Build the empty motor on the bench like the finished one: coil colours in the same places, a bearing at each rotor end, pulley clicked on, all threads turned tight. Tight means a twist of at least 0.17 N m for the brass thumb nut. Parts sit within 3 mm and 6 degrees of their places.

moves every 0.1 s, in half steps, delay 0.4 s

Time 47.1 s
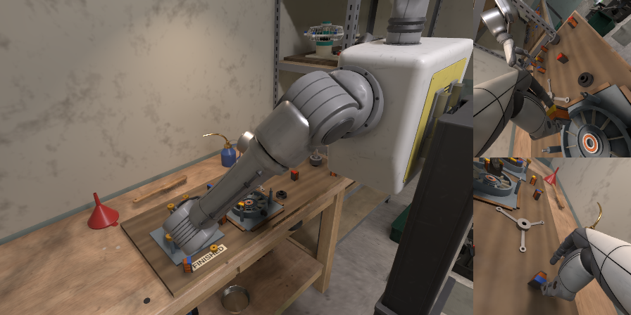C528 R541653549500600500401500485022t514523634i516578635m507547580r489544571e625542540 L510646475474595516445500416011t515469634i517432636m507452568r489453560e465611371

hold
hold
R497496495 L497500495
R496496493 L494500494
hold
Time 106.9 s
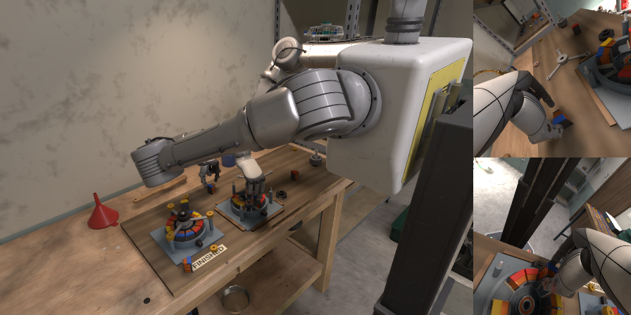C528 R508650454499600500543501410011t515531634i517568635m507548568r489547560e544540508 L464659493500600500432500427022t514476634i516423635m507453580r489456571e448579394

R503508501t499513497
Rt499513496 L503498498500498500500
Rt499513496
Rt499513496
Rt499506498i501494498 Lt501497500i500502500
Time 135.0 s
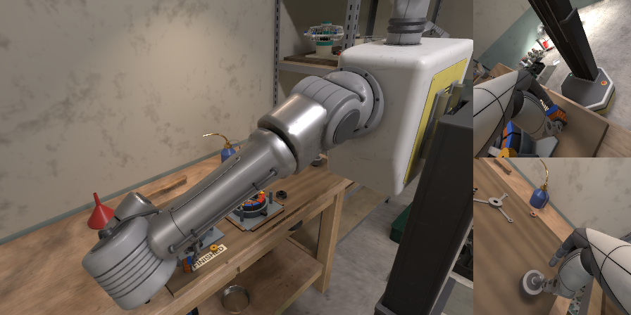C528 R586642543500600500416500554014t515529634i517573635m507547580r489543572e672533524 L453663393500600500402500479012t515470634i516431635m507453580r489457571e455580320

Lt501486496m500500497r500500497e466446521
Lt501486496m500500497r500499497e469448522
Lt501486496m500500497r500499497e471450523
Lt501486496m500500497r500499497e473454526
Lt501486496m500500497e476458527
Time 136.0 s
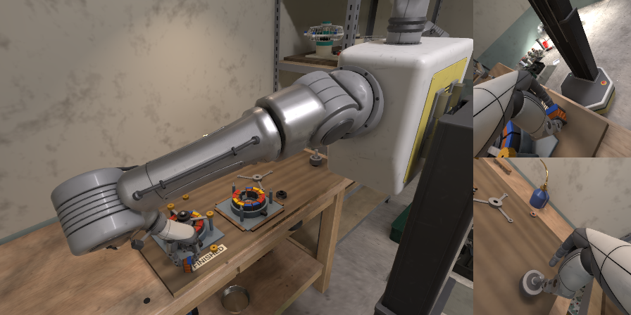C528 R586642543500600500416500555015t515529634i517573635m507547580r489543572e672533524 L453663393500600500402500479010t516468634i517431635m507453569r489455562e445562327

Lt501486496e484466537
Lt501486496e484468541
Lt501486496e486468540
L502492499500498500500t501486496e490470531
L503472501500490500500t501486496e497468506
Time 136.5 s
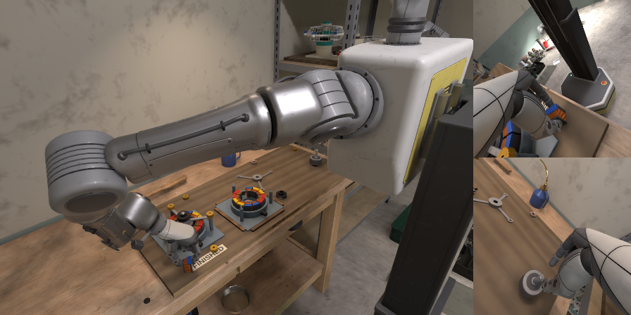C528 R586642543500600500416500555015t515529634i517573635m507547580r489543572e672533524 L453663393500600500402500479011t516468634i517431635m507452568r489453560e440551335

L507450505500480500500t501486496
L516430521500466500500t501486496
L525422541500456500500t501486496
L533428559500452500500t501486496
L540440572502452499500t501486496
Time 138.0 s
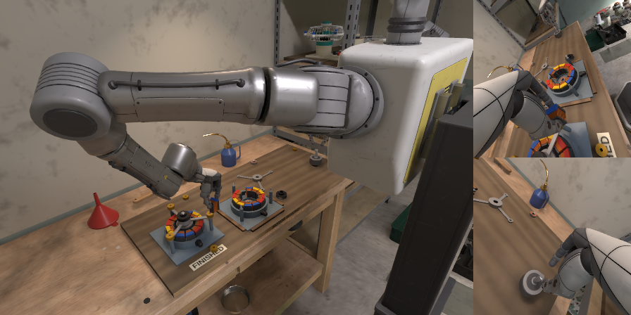C528 R586642543500600500416500555015t515529634i517573635m507547580r489543572e672533524 L473636431501600499458500409011t516468634i517431635m507452568r489453560e436527350

L549514585503450501500e512574596
L548518583501450502500e520574603
L546526579501452502500e532570611
L542534572501456502500e540568606
L533538555501464502500e538562582
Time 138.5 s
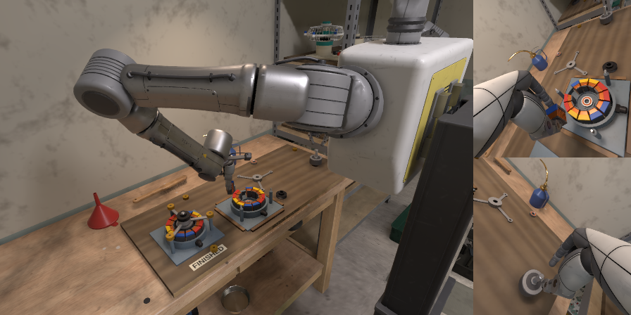C528 R586642544500600500416500554015t515529634i517573635m507547580r489543572e672533524 L486637456501600499503499400011t516468634i517431635m507452568r489453560e435529381

L521532534503476501500e528548551
L510518513503488501500
hold
hold
L501498497501500502500
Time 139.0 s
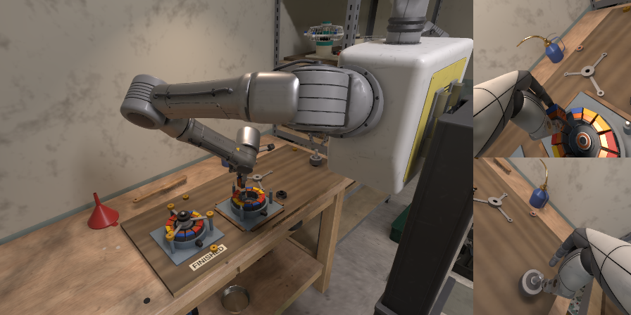C528 R586643544500600500416500554015t515529634i517573635m507547580r489543572e672533524 L496645474501600499541499409010t516468634i517431635m507452568r489453560e443546406

hold
hold
hold
hold
R499496494 L497498495
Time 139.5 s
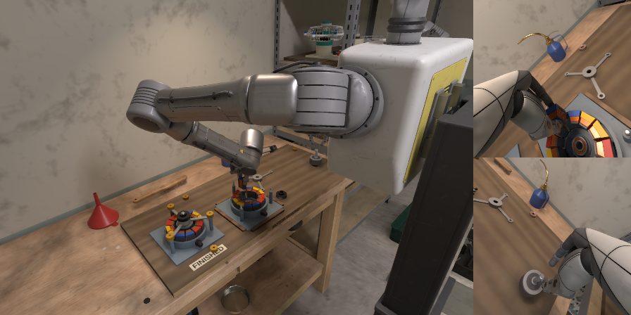C528 R586642543500600500416500555015t515529634i517573635m507547580r489543572e672533524 L496646475500600500544500410010t516468634i517431635m507452568r489453560e445550409

hold
R500496496 L498498497
hold
hold
R499514498 L499502498502498499500
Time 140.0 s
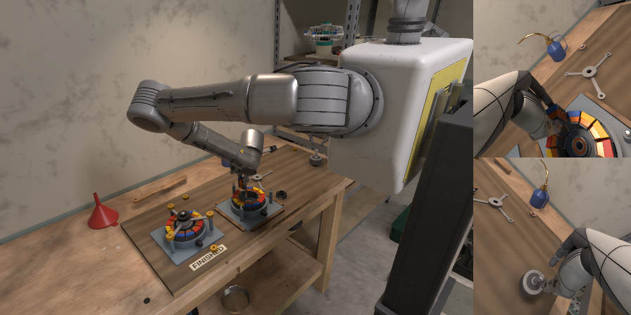C528 R586642543500600500416500554015t515529634i517573635m507547580r489543572e672533524 L496646475500600500544500410010t516468634i517431635m507452568r489453560e445550409

R500534500 L500510500503496501500
R500554500 L500520500
R499562498 L501528497
R500542496 L501534497e506526503
L501538497e509530504
L500534496e507528501
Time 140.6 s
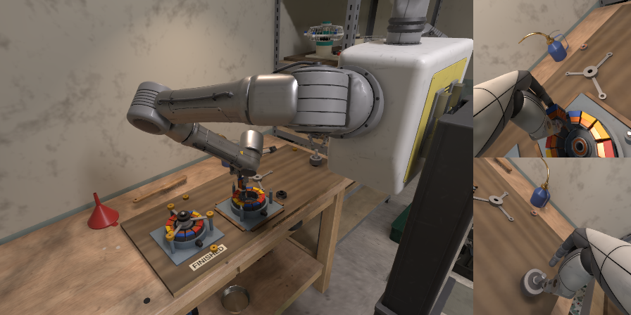C528 R586646543500600500416500555015t515529634i517573635m507547580r489543572e671536524 L496648475500600501545501411010t516468634i517431635m507452568r489453560e445551409

L500528496e508524502
L500516496e504510503
hold
hold
hold
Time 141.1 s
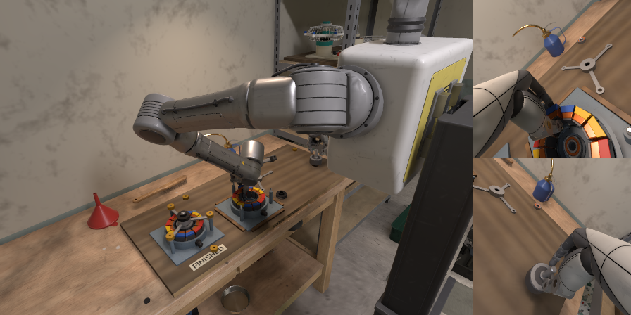C528 R585654544500600500416500555015t515529634i517573635m507547580r489543572e670543525 L496657476499600501546501411010t516468634i517431635m507452568r489453560e447559409

Lt501490497i501510497
Lt500497499i500503499
Lt500501500i500499500
hold
Li500499500
Lt500501500
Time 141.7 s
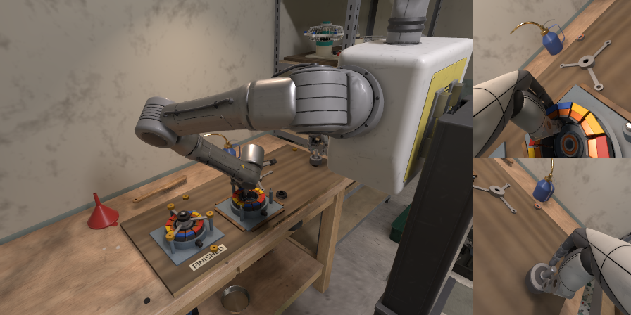C528 R586654543500600500416500554015t515529634i517573635m507547580r489543572e670543525 L496659476500600501545501411011t516468634i517431635m507452568r489453560e447560409

Lt499503500i500497500
Lt499506500i500494500m500501504r500501503
Lm500501507r500503507
Lm500502508r500503507
L501496497m500500507r500502506
L501482497m500500503r500501504
R500498500 L499464498m500499504r500500503
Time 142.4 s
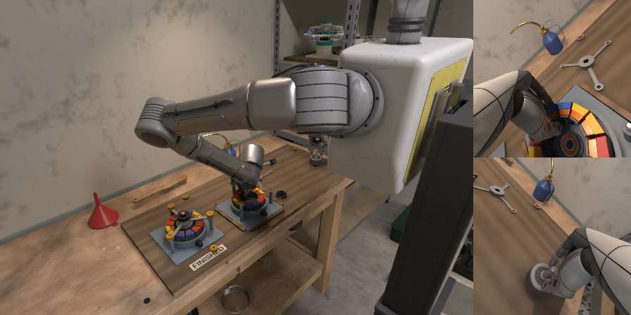C528 R586654543500600500416500555015t515529634i517573635m507547580r489543572e670543525 L496659476500600501545501411018t515473634i517426635m507452569r489453561e447560409

L490438499500496500500e487450498
L477418499500494500500e482428492
L454416503500492500500e480424481
L432430506500490500500e478428469
L414448509499490498500e480438463
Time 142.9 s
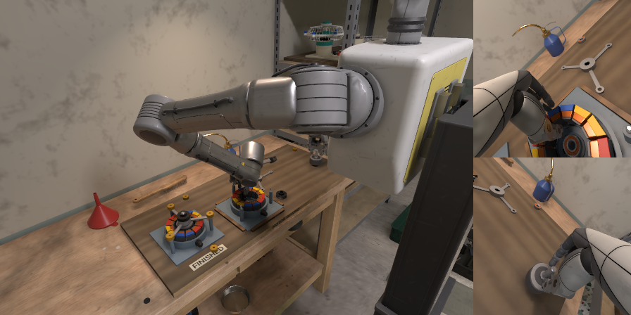C528 R586654544500600500416500555015t515529634i517573635m507547580r489543572e670543525 L496655476499600501546501411022t514476634i517423635m507453578r489457570e446558409

L405468509499490498500e481452462
L398484511500490500500
L398498511500490500500
L398512511500490500500
L400526510501490502500e496510489
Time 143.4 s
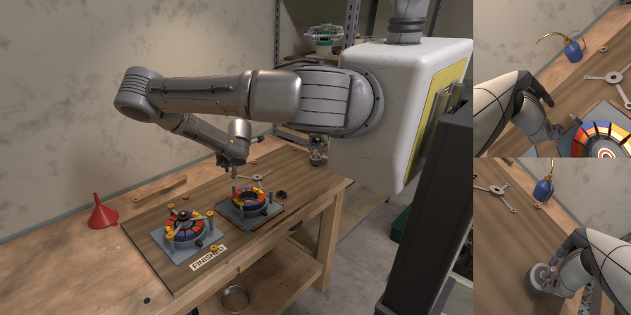C528 R586655544500600500416500554015t515529634i517573635m507547580r489543572e670543525 L482637477500600501552501415022t514476634i517423635m507453580r489456571e441540402

L409542509501492502500
L415554508500490500500
L428568506500490500500
L445574503501490502500e509562511
L466568501501492502500e510558515
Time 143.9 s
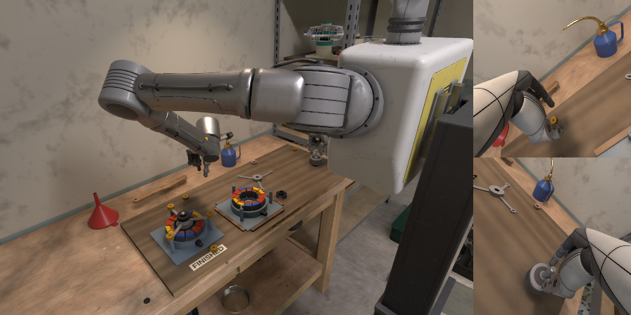C528 R586654544500600500416500555015t515529634i517573635m507547580r489543572e670543525 L455638481500600500560500420022t514476634i517423635m507453580r489456571e438536394

L484554500e510548515
L495530498501498502500
L499508498
hold
hold
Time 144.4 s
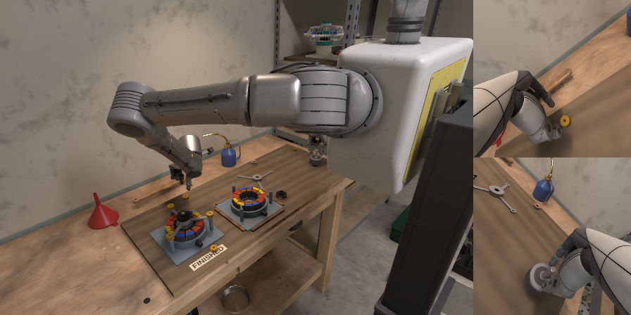C528 R585654544500600500416500555015t515529634i517573635m507547580r489543572e670543525 L438655483501600500566499425022t514476634i517423635m507453580r489456571e439549396

hold
hold
R500498496
hold
hold
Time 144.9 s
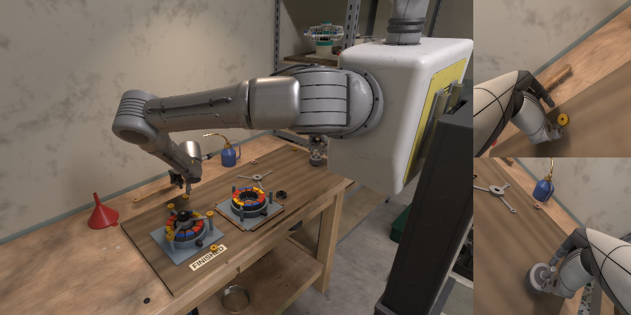C528 R586654544500600500416500554015t515529634i517573635m507547580r489543572e670543525 L437660484500600500567500426022t514476634i517423635m507453580r489456571e440552397

hold
Rt501503500i500498500
Rt501505500i500497500
Ri500497500
Rt501504500i500497500
Rt501503500i500497500
Rt501503500i500496500
Rt501503500i500496500
Rt500503500i500496500
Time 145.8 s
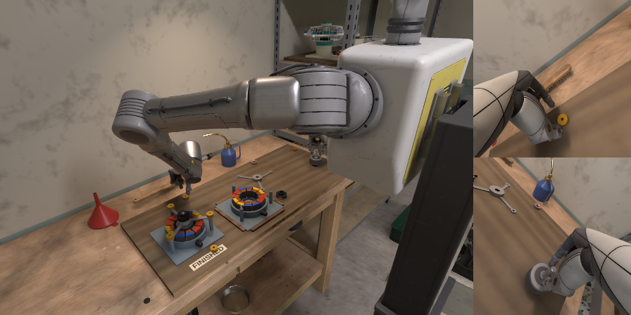C528 R585654544500600500416500554009t516533634i517570635m507547580r489543572e670543525 L437660484500600500567500426022t514476634i517423635m507453580r489456571e440552397

Rt500501500i500496500
Rt500499500i501496500
Ri501496500
Rt501507498i501495498m500500499r500500499
Rt502519494i503484493m500500497r500500497
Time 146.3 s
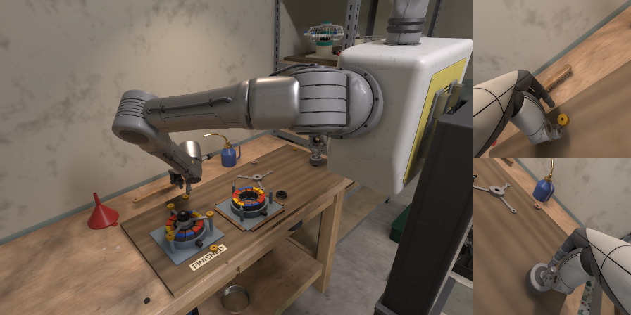C528 R586654544500600500416500554003t516537634i517565635m507547581r489543572e670543525 L437660484500600500567500426022t514476634i517423635m507453580r489456571e440552397

Rt503529488i504474487m500500496r500500497
R500496496t503529487i505473486r500500497
R500492496t503529487m500500497r500500497
R498488497t503528488m500500497r500500497
R499484498t503528488m500500497r500500497
R501484497t503528488m500500497r500501497
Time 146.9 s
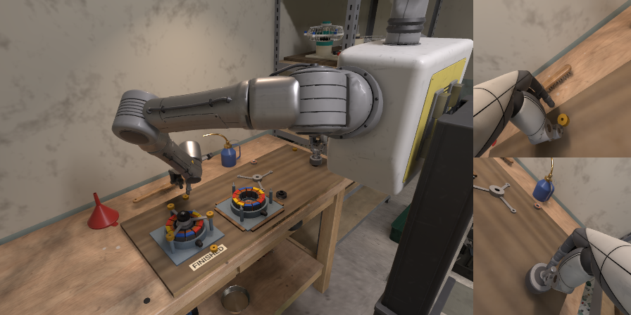C528 R586655544500600500416500555000t517539634i519561635m507547578r489544569e670543525 L437660484500600500567500426022t514476634i517423635m507453580r489456571e440552397

Rt503528488m500500497r500501497
Rt503528488m500500497r500501497
R498488497t503528488m500500497r500501497
Rt502528488m500500497
Rt502528488m500501497r500501499
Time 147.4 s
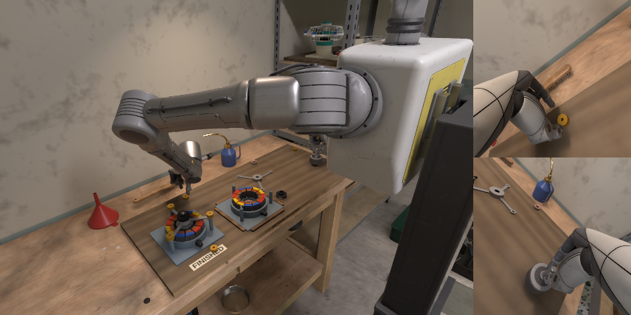C528 R586653544500600500416501555000t517539634i517561635m507547573r489544565e670542525 L437660484500600500567500426022t514476634i517423635m507453580r489456571e440552397

Rt502528488r500501499 Lt500501501i500498501
Rt502528488 Lt498508502i501489502m499499512
Rt502528488 Lt497520502i504478502m498490534
Rt502528488 Lt496528499i504475500m497461549
Rt502528488 Lt496525497i507478497m501438539
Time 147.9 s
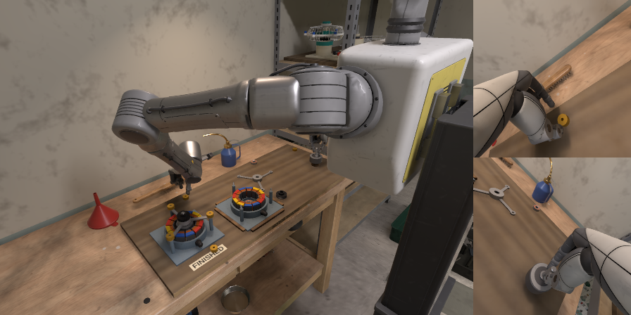C528 R585652544500600500416500555000t517540634i517561635m507548568r489546561e670542525 L437660484500600500567500426022t514476634i517423635m507453580r489456571e440552397

Rt502528488
Rt502528488 Lm503471502
Rt502528488
Rt502528488
R500484496t502528488 Lt501495501i501499499m500505500
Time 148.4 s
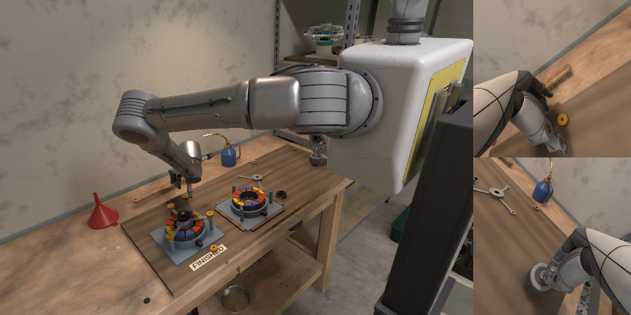C528 R585652543500600500416500555000t517540634i517561635m507549568r489546560e670542525 L437660484500600500567500426084t510504634i522393636m504416633r489456571e440552397

R500464496t502528488e500472500 Lt501491501i501502499m500509500
R490440485t502528488e498454501 Lt502489501i501505499m500512501
R469420469t502528488e490450503 Lt502490500i500506499m500511501
R450420450t502528488i505473487e484460509 Lt502491500i500507499m500511500
R436430435t502528488e470480516 Lt502491500i500508500m500511500
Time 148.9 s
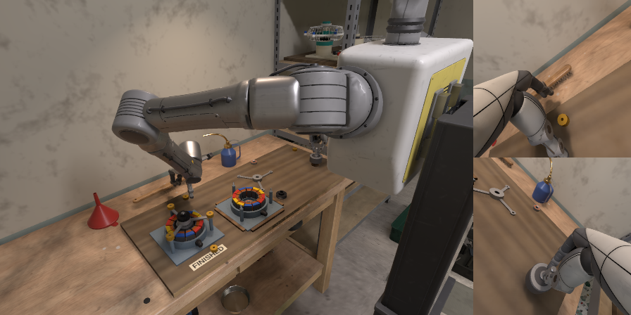C528 R585652543500600500416500554000t517540634i517561635m507549568r489546560e670541525 L437660484500600500567500426102t509509633i525393637m507389635r489456571e440552397

R428446428t502528488e455496527 Lt502490500i500510500m500511500
R424460425t502527487e443512534 Lt502490500i500510500m500511500
R422466425t502527488e429522537 Lt502491500i500511500m500510500
R422472422t502527488e418530538 Lt502491500i500510500m500506500
R421478420t501527488e403532540 Lt500501500i500501500m500502500
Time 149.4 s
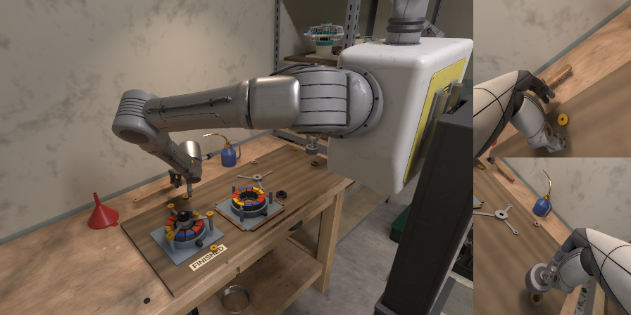C528 R576635535500600500416500555000t517540634i518561635m507549568r489546560e668531526 L437659484500600500567500426071t512492634i525404635m507407636r489456571e440552397

R421482420t501527488e393542534 Lt500495499i500503499m500505499r500500499
R420482421501500502500t501527488e383538528 Lt500499500i500504500m500502500r500500501
R420488421t501527488e372538521 Lt500499500i500501500m500501500r500500501
R420490421t501527488e369540511 Lt500495500i500503500m500502500r500500499
R420494421t501527488e368540500 Lt500499500i500502500m500499500r500501500
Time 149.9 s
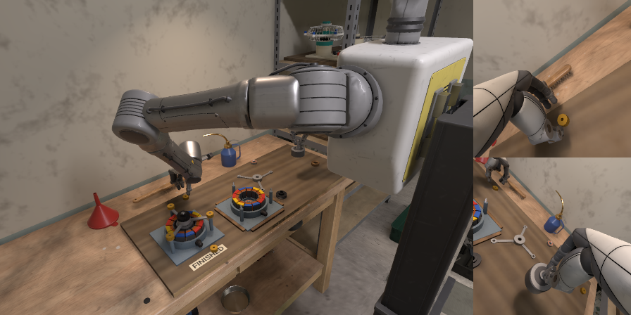C528 R555628515500600500416501555000t517540634i518562635m507549568r489546560e648538536 L437660484500600500567500426045t514480634i525418636m507420636r489456571e440552397

R420498421500502500500t501527488e364538491 Lt500498500m500500499r500501500
R421502420t501527488e369536481 Lt500501500m500498500r500500501
R422506422t501527488e377536472
R423508424t501527488e383534462
R424514425t501527488e391534455
